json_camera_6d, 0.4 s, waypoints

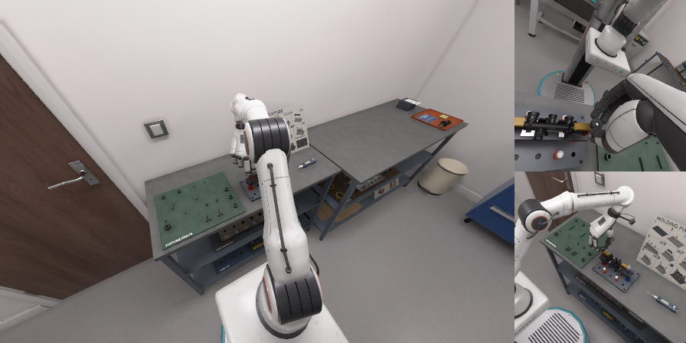R -35 -12 840, 1 72 70, 8 70 -71, 19, tips 22 45 177, 34 85 178, 9 85 177, -14 61 79, -31 59 72. Base. Head -28 45. Camera 745, 0 -71 -70
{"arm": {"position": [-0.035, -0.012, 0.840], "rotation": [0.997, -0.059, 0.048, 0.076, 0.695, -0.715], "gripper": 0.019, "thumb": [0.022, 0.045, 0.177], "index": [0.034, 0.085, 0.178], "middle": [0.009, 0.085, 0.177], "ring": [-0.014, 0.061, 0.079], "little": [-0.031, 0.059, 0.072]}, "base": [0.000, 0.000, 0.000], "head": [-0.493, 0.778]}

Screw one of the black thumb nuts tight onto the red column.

{"arm": {"position": [-0.035, -0.013, 0.839], "rotation": [0.998, -0.047, 0.050, 0.069, 0.696, -0.715], "gripper": 0.004, "thumb": [0.023, 0.048, 0.176], "index": [0.034, 0.083, 0.178], "middle": [0.008, 0.084, 0.176], "ring": [-0.015, 0.061, 0.079], "little": [-0.030, 0.059, 0.072]}, "base": [0.000, 0.000, 0.000], "head": [-0.492, 0.778]}
